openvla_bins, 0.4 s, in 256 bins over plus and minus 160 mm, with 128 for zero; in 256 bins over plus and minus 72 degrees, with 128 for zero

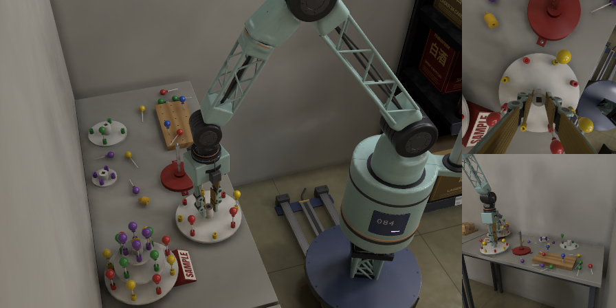R -74 173 1746, 0 72 69, 85 -36 39, 31. Base. Camera 1397, 0 -72 -69

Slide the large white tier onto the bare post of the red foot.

124 83 97 128 132 132 0 128 128 128
